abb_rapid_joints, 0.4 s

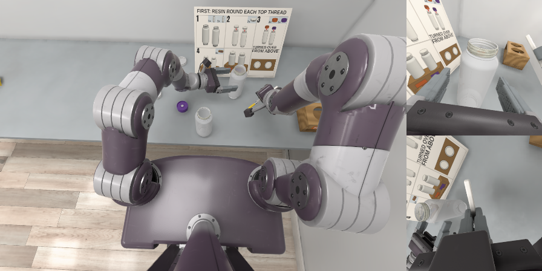R joints 5 -14 55 120 1 -19 44, 410 -223 169, 61 -6 -79, -62 -65 -43, 8. L joints -11 47 45 64 -69 -67 -157, 532 -103 125, 28 -93 -23, -96 -29 -1, 89. Torso joints 778. Base. Head 2 68. Camera -1 1 768, 37 1 -93, 3 -100 0
T_ROB_R: MoveAbsJ [5.4,-14.0,55.5,119.5,0.5,-18.8,44.3], vmax, fine, tool0;
T_ROB_R: g_MoveTo 7.8;
T_ROB_L: MoveAbsJ [-11.5,47.1,44.9,63.9,-69.0,-66.8,-157.3], vmax, fine, tool0;
T_ROB_L: g_MoveTo 89.0;
Set_torso [777.9];
Set_base [0.0,0.0,0.0];
Set_head [2.0,67.9];

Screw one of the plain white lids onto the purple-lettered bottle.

T_ROB_R: MoveAbsJ [10.8,8.3,46.8,116.0,13.1,0.0,54.2], vmax, fine, tool0;
T_ROB_R: g_MoveTo 0.0;
T_ROB_L: MoveAbsJ [0.4,36.0,45.6,75.6,-83.3,-55.6,-150.0], vmax, fine, tool0;
T_ROB_L: g_MoveTo 81.8;
Set_base [0.1,-0.2,0.0];
